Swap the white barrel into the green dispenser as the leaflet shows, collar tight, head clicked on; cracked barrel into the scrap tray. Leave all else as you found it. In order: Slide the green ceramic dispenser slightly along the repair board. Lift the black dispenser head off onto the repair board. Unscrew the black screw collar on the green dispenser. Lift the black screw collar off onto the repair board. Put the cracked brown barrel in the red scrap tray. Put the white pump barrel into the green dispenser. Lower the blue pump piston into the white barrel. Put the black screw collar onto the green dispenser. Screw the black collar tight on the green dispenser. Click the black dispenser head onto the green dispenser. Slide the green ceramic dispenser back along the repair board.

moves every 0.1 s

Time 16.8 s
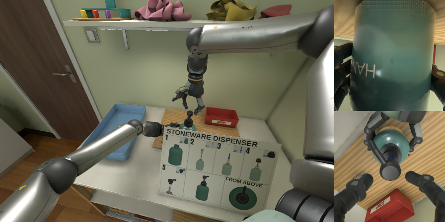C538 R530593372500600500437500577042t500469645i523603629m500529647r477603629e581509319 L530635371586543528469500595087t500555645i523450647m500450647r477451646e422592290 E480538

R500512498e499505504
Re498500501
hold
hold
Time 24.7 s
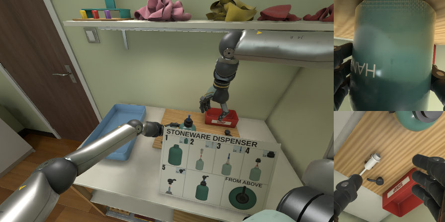C538 R556596368503600509443494582066t500454645i523538647m500538647r477538647e602516311 L529635372586543528469500595087t500555645i523450646m500450647r477451646e422592290 E480538

R445497506495517502500t500505499i500495499m500495499r500495499e451485523
R451500508496514503500t500501500i500499500m500499500r500499500e456494522
R459501507497512503500t500505500
R474500504498508502500t500505500i500499500m500499500r500499500
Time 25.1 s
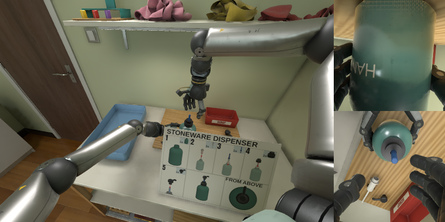C538 R532595371501600501466499594059t500459645i523535647m500535647r477535647e584511319 L530635371586543528469500595087t500555645i523450646m500450647r477451646e422592290 E480538

R488499501t500512498i500494499m500495499r500494499
Rt500502500i500501500m500501500r500501500
Ri500502500r500502500
R500499498500500500500
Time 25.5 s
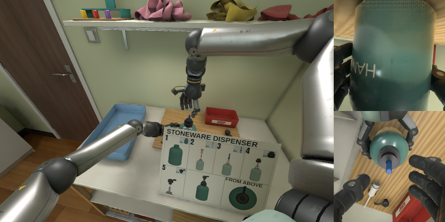C538 R529595372500600500469500595052t500464645i523534646m500534647r477534646e582511321 L529635371586543528469500595087t500555645i523450646m500450647r477451646e422592290 E480538

R500505498
R500516498
R500526497
R500531497
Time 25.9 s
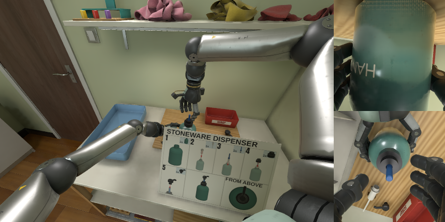C538 R529602372500600500469500595055t500463645i523536646m500536647r477536646e583515322 L529635371586543528469500595087t500555645i523450646m500450647r477451646e422592290 E480538

R499530498e499513508
R499525498 L499499499
R500516498
R500506499
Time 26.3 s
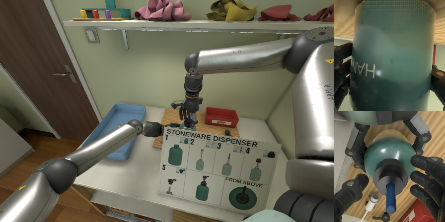C538 R529613372500600500469500595055t500463645i523536646m500536647r477536646e583519325 L529635371586543528469500595087t500555645i523450646m500450647r477451646e422592290 E480538

hold
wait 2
R500500498t500504500i500497500m500496500r500497500
R500501498t500507500i500493500m500493500r500493500
Rt500510500i500490500m500490500r500490500
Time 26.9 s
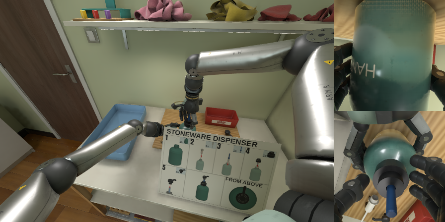C538 R529614372500600500469500595050t500465645i523533646m500533647r477533646e583520325 L529635372586543528469500595087t500555645i523450646m500450647r477451646e422592290 E480538

R499500499t500512500i500489500m500489500r500489500
Rt500502499i500501500m500499499r500501500
R499499498500496500500t500510497i500498499m500494498r500498499
R500499499500478500500t500520492i500494497m500488496r500494497
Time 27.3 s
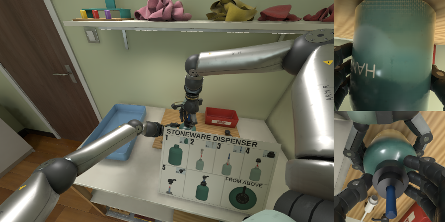C538 R529614372500600500467500594042t500471645i523527646m500531647r477527646e583520325 L529635372586543528469500595087t500555645i523450646m500450647r477451646e422592290 E480538

R500499499500459500500t500527489i500488496m500483495r500488496
R499498499500449500500t500524491m500483496e497499501
R499498500500447500500t500526490i500491499m500477495r500489498
R499498500500448500500i500493499m500476494e497502502
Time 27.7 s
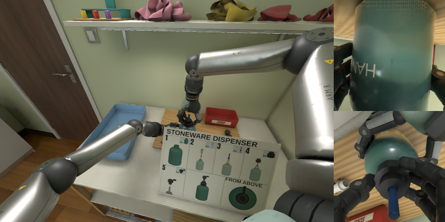C538 R530615372500600500414500551039t500474644i523520644m500531646r477523644e583519325 L529635372586543528469500595087t500555645i523450646m500450647r477451646e422592290 E480538

R498498499500447500500
R498498499499448500500
R498498499499448499500e495502503
R498498499500447499500
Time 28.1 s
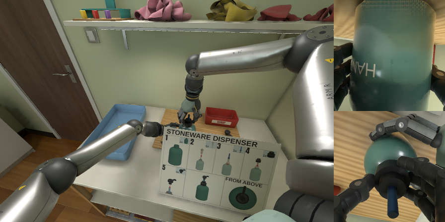C538 R530614372500600500403500476039t500474644i523519644m500531647r477522645e583519325 L529635372586542528469500595087t500555645i523450646m500450647r477451646e422592290 E480538

R498498499500446500500
R498498498499446500500e497501502
R498498498500447500500
R498499498500448500500e497502502
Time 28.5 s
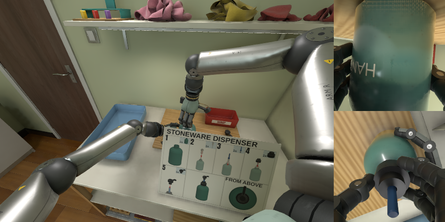C538 R530614372500600500449500414039t500474644i523519644m500531647r477522645e583519325 L529635371586542528469500595087t500555645i523450646m500450647r477451646e422592290 E480538

R498498498500446500500
R498498498500447500500
R498499497500447499500e496502503
R498498497500447499500 L500499499
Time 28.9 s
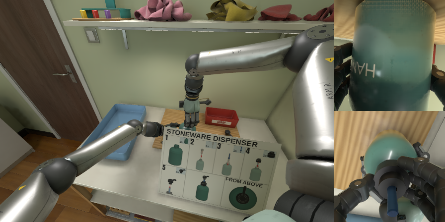C538 R529614372500600501527501404039t500474644i523519644m500531647r477521645e582519325 L529635371586542528469500595087t500555645i523450646m500450647r477451646e422592290 E480538

R499498497499448500500e497501502
R499498497499447500500
R499498497500446500500
R499498496500447500500e499503502
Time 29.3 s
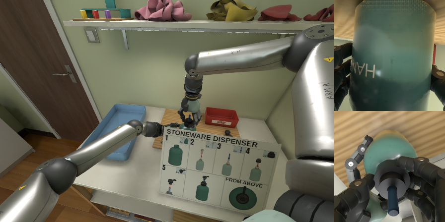C538 R529614372500600500587500451039t500474644i523519644m500531647r477521645e582518324 L529635371586543528469500595087t500555645i523450646m500450647r477451646e422592290 E480538

R499498497500447500500e499505503
R500498498500447500500e499504502
R500498497500448500500
R500498497499448500500
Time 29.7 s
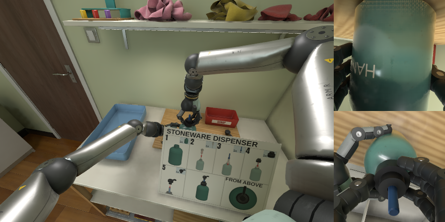C538 R529613372500600501596500528039t500474644i523519644m500531647r477521645e582518325 L529635371586543528469500595087t500555645i523450646m500450647r477451646e422592290 E480538

R500498497499451500500
R500498498500469500500
hold
hold
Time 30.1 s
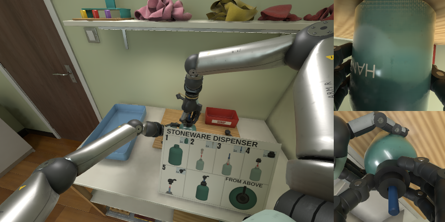C538 R529613372500600500573500569039t500474644i523519644m500531647r477522645e581516324 L530635371586543528469500595087t500555645i523450646m500450647r477451646e422592290 E480538

R500498499500500500500
hold
Rt500520493i500496498m500482496r500492497
R499499498500502500500t500507498i500498499m500494499r500497499
R499499498500503500500t500499500i500501500m500501500r500501500
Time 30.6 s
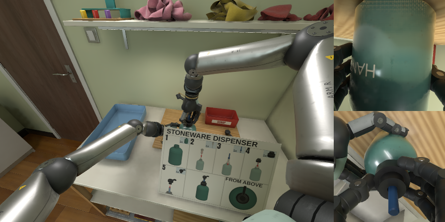C538 R529613372500600500574499567041t500473644i523519644m500532647r477522645e581516324 L529635371586543528469500595087t500555645i523450646m500450647r477451646e422592290 E480538

hold
Ri500501500r500501500
Rt500499500i500501500m500501500r500501500
R500499499500504500500t500498500i500504500m500503500r500503500
R500499499500521500500t500493500i500512501m500507500r500510501
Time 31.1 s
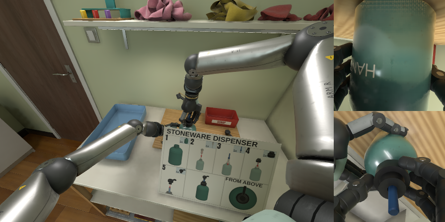C538 R529613372500600500576500565045t500471644i523521644m500534647r477524645e581517324 L529635371586543528469500595087t500555645i523450646m500450647r477451646e422592290 E480538

R499499499501540500500t500490501i500516502r500512501
R499499499501548500500m500503500r500509501
R499498499501549500500t500496501i500506501m500499500
R499499499500549500500m500497500r500501500
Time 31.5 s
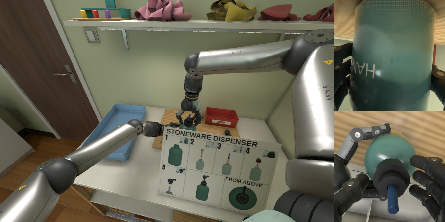C538 R529613372500600500600500504058t500463645i523535646m500539647r477535647e583521326 L529635371586543528469500595087t500555645i523450646m500450647r477451646e422592290 E480538

R499499499500549500500t500501500
R499499499501550500500m500497500
R500499499501549500500e499505503
R500499499500550500500
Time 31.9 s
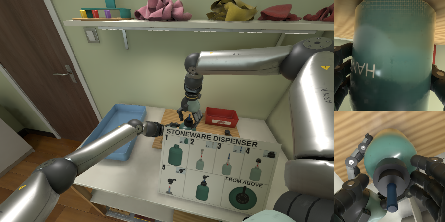C538 R529613372500600500582500443055t500463645i523535646m500536647r477535646e585524327 L529635371586543528469500595087t500555645i523450646m500450647r477451646e422592290 E480538

R500498499500550500500e496498501
R500499499501549500500
R499499499501550499500e498502502
R500499498500550500500e496498501
